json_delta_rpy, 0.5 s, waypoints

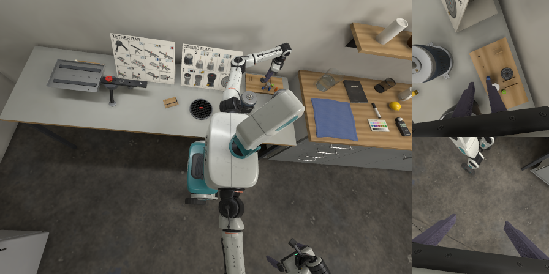R 329 -431 253, 0 0 -100, 90 43 0, 128. L 383 651 175, 0 -1 -100, 26 96 -1, 31. Base. Camera -160 -242 1218, 10 35 -93, 99 4 12

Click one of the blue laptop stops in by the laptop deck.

{"right": {"position": {"x": 0.1, "y": 0.2, "z": 0.1}}, "left": {"position": {"x": 30.6, "y": 20.9, "z": -59.3}, "rotation": {"roll": 0.1, "pitch": 0.0, "yaw": 34.0}}, "base": {"forward": -0.1, "left": 0.0, "turn_left": 0.0}}
